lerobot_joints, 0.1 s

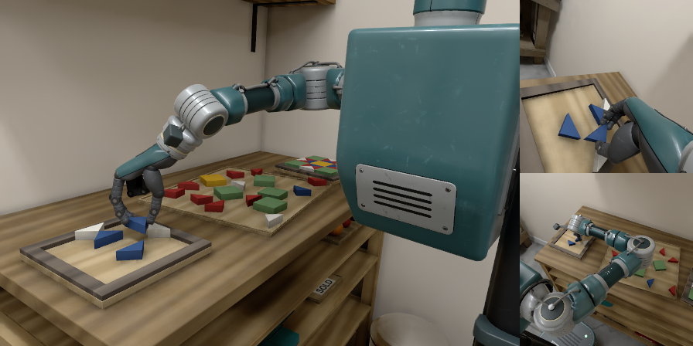R joints 89 19 -98 109 52 -62 64, 487 140 63, 3 1 -100, 79 61 3, 27, tips 15 25 124, 24 67 126, 6 66 126, -10 41 61, -21 40 55. Torso joints 646. Base. Camera -108 494 330, 64 -73 -26, -74 -67 5
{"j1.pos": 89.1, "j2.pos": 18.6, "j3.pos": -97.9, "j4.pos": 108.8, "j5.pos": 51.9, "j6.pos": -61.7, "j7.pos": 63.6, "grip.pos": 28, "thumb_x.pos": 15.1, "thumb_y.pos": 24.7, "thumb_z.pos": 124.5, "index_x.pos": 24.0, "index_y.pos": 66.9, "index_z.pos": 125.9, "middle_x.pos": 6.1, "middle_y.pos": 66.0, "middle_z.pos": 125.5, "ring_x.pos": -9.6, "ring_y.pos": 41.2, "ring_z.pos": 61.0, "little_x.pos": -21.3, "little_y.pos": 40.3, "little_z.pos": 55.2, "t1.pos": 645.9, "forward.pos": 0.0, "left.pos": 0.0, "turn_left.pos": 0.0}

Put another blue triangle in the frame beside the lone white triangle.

{"j1.pos": 88.6, "j2.pos": 19.0, "j3.pos": -97.8, "j4.pos": 108.9, "j5.pos": 51.3, "j6.pos": -61.0, "j7.pos": 63.8, "grip.pos": 12, "thumb_x.pos": 15.7, "thumb_y.pos": 31.1, "thumb_z.pos": 123.3, "index_x.pos": 23.1, "index_y.pos": 62.2, "index_z.pos": 125.0, "middle_x.pos": 6.3, "middle_y.pos": 63.8, "middle_z.pos": 124.9, "ring_x.pos": -9.7, "ring_y.pos": 40.4, "ring_z.pos": 61.4, "little_x.pos": -21.0, "little_y.pos": 40.3, "little_z.pos": 55.2, "t1.pos": 645.9, "forward.pos": 0.0, "left.pos": 0.0, "turn_left.pos": 0.0}
